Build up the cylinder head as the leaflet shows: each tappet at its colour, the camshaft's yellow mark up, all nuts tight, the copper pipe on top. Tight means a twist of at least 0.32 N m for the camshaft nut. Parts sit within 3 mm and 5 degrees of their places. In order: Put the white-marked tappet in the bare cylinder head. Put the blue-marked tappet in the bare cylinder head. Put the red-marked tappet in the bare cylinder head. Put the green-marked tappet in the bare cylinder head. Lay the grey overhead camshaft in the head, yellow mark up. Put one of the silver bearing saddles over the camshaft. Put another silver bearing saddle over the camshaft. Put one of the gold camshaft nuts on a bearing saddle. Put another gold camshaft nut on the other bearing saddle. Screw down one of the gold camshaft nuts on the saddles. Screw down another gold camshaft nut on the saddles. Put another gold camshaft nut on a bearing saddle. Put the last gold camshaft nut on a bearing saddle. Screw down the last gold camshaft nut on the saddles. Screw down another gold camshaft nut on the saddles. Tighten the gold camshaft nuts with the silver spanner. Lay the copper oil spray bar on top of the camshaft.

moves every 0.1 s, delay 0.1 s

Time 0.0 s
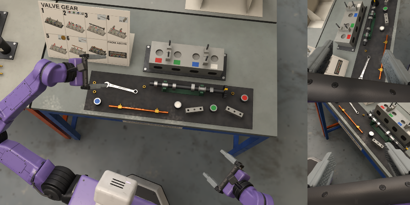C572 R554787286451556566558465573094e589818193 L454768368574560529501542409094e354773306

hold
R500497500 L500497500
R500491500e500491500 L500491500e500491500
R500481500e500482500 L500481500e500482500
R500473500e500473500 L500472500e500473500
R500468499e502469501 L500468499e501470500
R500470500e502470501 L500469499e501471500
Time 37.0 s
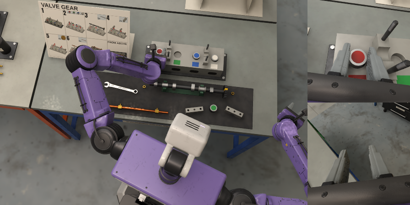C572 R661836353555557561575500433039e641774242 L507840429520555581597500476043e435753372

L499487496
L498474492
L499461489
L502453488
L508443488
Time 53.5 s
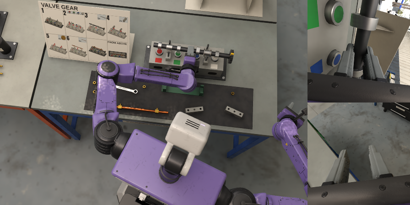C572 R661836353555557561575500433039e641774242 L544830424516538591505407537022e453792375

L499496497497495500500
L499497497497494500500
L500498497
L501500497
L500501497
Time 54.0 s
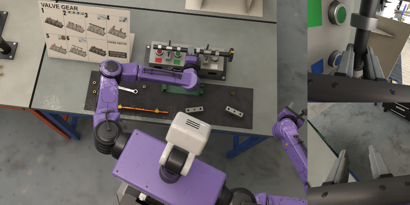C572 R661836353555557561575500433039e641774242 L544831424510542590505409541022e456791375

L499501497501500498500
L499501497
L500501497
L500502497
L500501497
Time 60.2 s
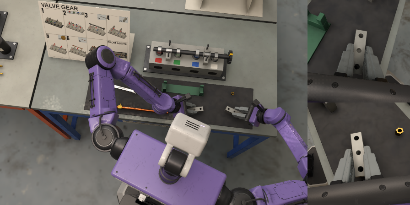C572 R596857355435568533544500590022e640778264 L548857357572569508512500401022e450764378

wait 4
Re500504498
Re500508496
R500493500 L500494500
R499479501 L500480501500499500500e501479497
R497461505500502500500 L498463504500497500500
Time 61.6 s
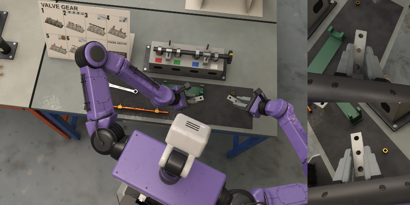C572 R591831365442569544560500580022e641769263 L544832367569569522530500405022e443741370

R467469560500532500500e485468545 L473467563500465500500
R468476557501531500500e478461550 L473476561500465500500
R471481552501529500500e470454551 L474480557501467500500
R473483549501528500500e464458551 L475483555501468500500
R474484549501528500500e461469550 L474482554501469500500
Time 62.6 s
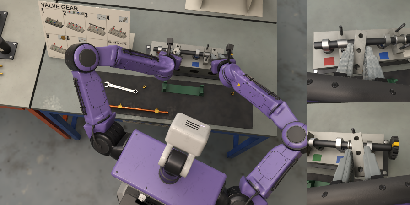C572 R566813414500569572600500500022e611747305 L521813419518570570597499476022e443727362

R485503526501516500500 L485502527500483500500
R492511514501510500500 L492510515501490501500
R498511506 L497510506501495501500
R500506502 L500505502
hold
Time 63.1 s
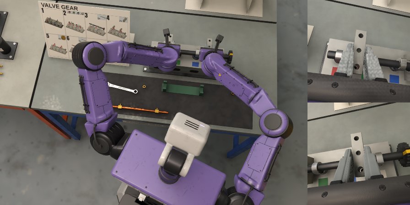C572 R563816419509568572599500488022e600750312 L518816425509569572599500488022e448729364

hold
hold
hold
hold
R501501499 L501500500
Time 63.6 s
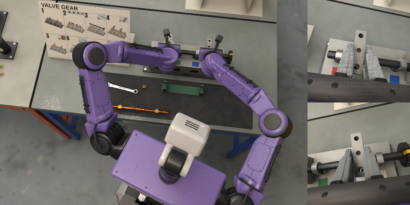C572 R563816419509568572599500488022e600750313 L518816425509569572599500488022e448729365

R501502499 L501501500501500499500
R500503500 L501502500
R500505500 L500504500
R500506500 L500505500
R500506500 L500506500
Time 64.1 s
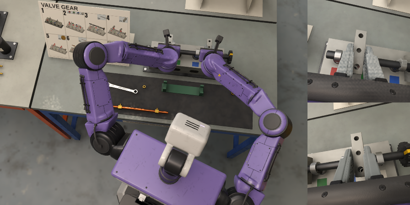C572 R563818419509568572599500488022e600751313 L518817425509569572599499488022e448730365

R500506500 L500506499
R500506499 L500506499
R500499499 L500499499
hold
hold
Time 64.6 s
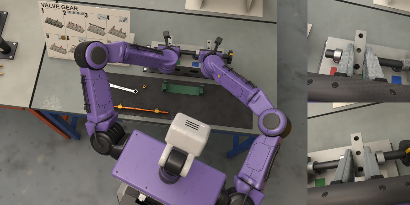C572 R563819419509568572599500488022e600751313 L518818425509569572599499488022e449730366

R500498499
hold
hold
L500496500
L500492500
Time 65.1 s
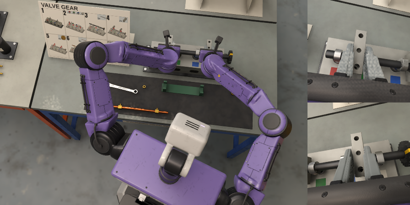C572 R563818419509568572599500488022e600751313 L518818425509569572599499488022e449730365

hold
L500495499
hold
hold
hold
R500498499
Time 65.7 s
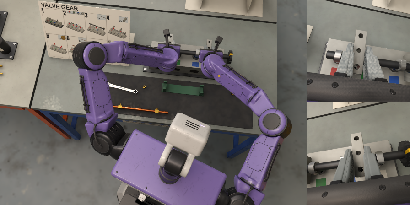C572 R563818419509568572599500488022e600751313 L518816425509569572599499488022e448729365

R500495499501500500500 L499500499501500500500
R500494499 L499501500
R500496500 L499504500
R500501500 L500505500
R500504500 L500506500
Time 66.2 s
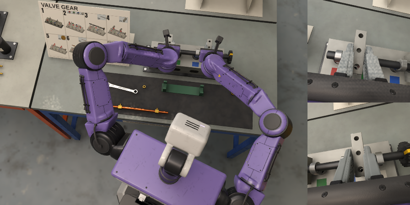C572 R563817419509568573599500488022e601751313 L518817425509568573599499488022e448730365

R500506500 L500506499
R500506499 L500506499
R500498500 L500499500
R500496500
L500494500
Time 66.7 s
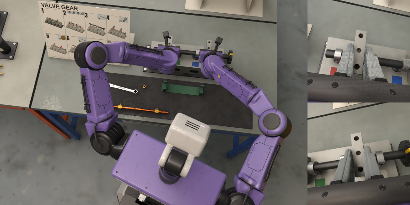C572 R563818419509568573599500488022e600751313 L518818425509569572599499488022e448730366

hold
hold
hold
hold
L500501499
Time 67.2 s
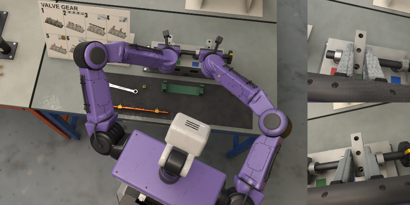C572 R563818419509568573599500488022e600751313 L518818425509568573599499488022e448730366

L500502499
L500503499
L500504500
L500504500
L500504500
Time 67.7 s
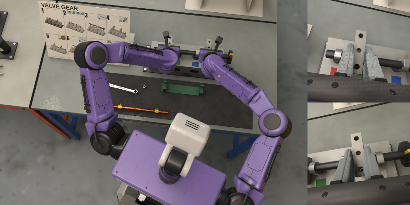C572 R563818419509568573599500488022e600751313 L518819425509568573599499488022e449731366

L500503499
L500503499
L500503500
L500503500
L500503500
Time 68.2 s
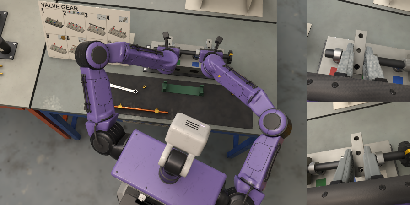C572 R563818419509568573599500488022e600751313 L518821425509568573599499488022e449732367

L500504499
L500504499
L500504500
L500503500
L500503500
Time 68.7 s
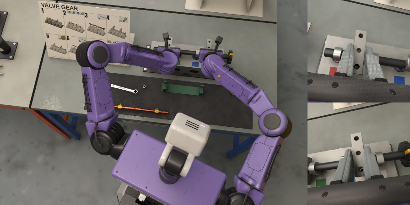C572 R563818419509568573599500488022e600751313 L518823425509568573599499488022e450733367

L500503500
L500503500
L500503500
L500503500
L500504500
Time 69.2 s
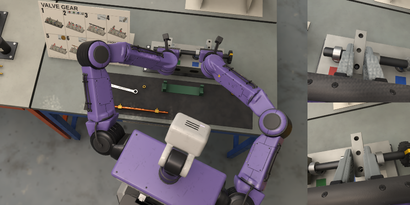C572 R563818419509568573599500488022e600751313 L518824425509568573599499488022e450733368

L500504500
L500504500
L500503500
L500503500
L500503500
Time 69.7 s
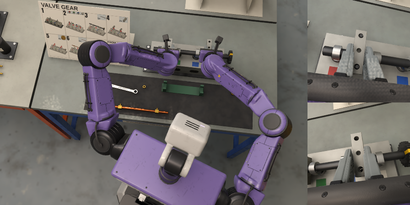C572 R563818419509568573599500488022e600751313 L518826425509568573599499488022e451734369

L500504500
L500504500
L500504500
L500503500
L500503500
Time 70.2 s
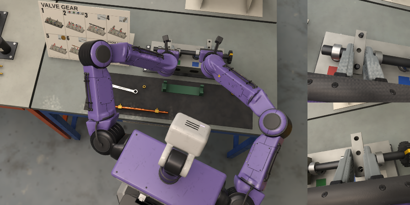C572 R563818419509568573599500488022e600751313 L518828425509568573599499488022e451735369

L500503500
L500504500
L500504500
hold
hold
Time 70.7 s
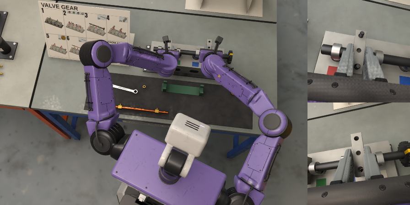C572 R563818419509568573599500488022e600751313 L518828425509568573599500488022e452736369

L500503500
hold
L499503500
hold
L500503501
L501503500
L501503499
L500503499
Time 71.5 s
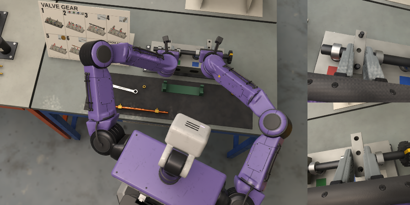C572 R563818419509568573599500488022e600751313 L518828425509568573599500488022e452736369

L499503498
hold
L499503499
hold
L498503500
L497503500
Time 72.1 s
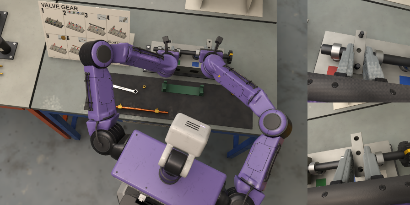C572 R563818419509568573599500488022e600751313 L518828425509568573599499488022e452736369

L498503501
L498503502
L499503503
hold
hold
